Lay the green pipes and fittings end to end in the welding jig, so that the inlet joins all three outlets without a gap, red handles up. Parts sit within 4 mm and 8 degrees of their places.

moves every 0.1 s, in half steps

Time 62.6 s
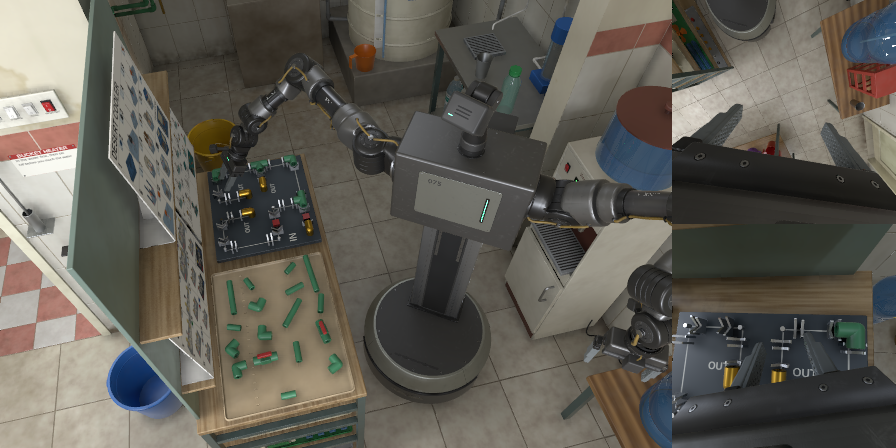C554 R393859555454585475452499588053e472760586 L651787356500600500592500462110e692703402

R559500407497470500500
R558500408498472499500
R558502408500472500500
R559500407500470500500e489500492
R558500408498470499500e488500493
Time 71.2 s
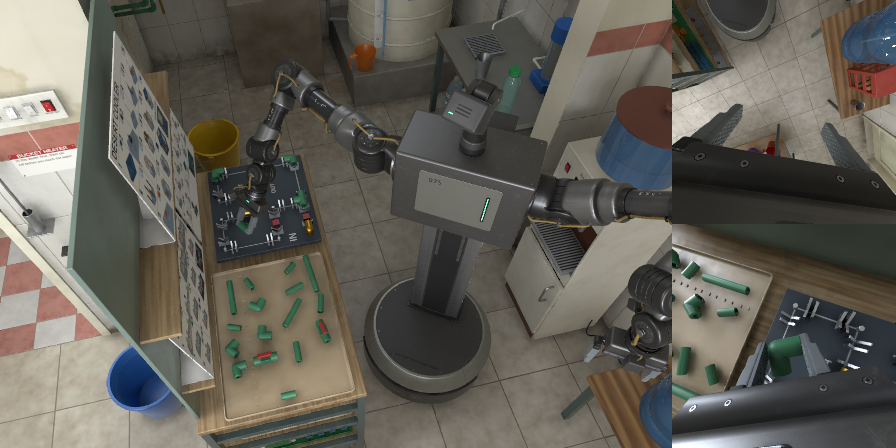C554 R413859510463585462429500571044e462760579 L651787356500600500592500462110e692703402

R437500588500532500500e522498517
R437500588500532500500e519502514
R439500589502532501500e511504508
R441500586502532501500e506502505
R440500585500530500500e503504502
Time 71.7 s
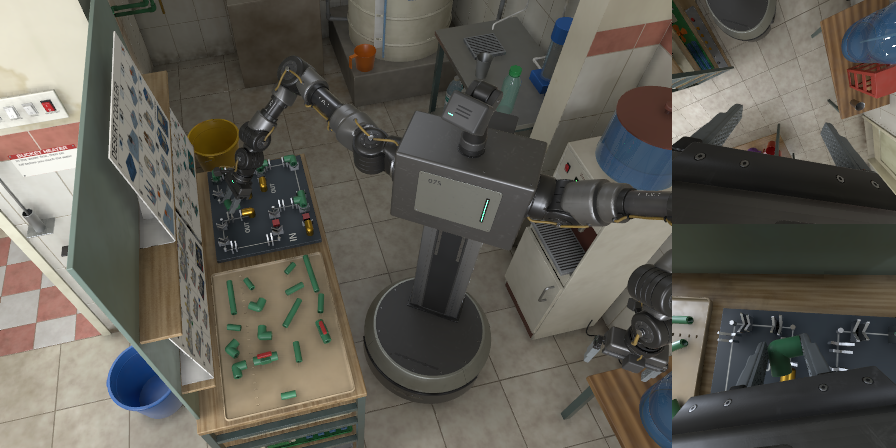C554 R397859534453585475454500589044e467760582 L651787356500600500592500462110e692704402

R441498583500530500500e500504500
R444500578502530501500e495506496
R454508565502524501500e492510494
R466518549500518500500e489520494
R479526529500512500500
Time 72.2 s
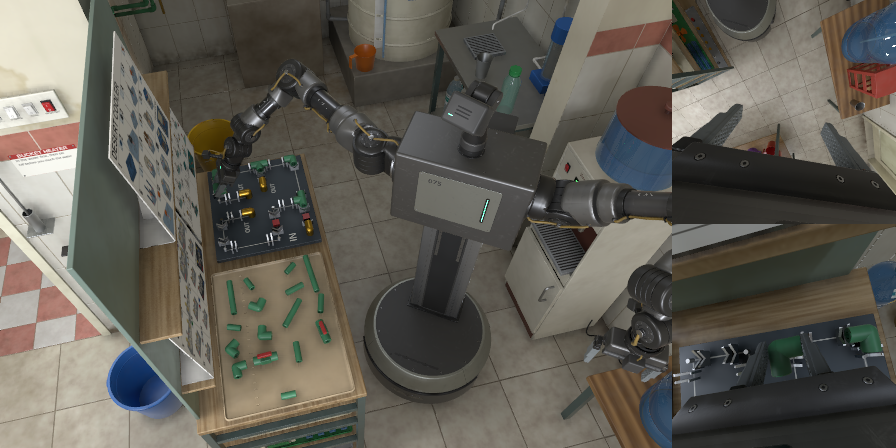C554 R384861553449585486475501597044e465763581 L651787356500600500592500462110e692703402

R489530514
R496526505502502501500
R499516502
hold
hold
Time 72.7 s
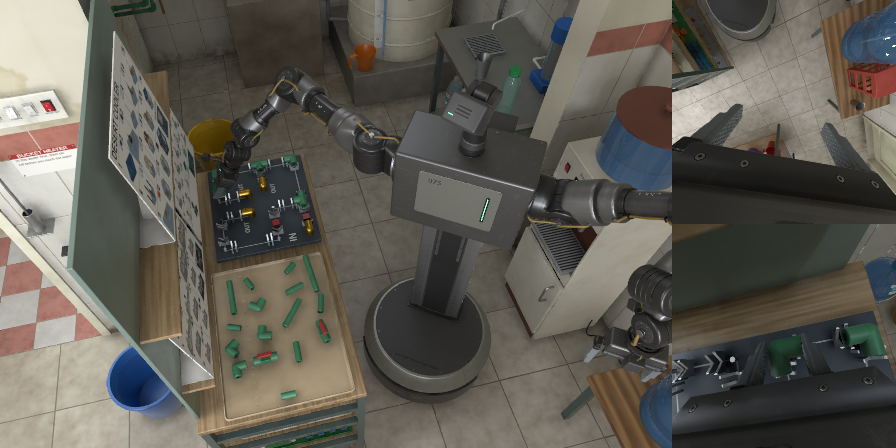C554 R382866555448585488478500598044e463767580 L651787356500600500592500462110e692703402

hold
R503504500
R501510498
R500516500
R499518502
R500520500
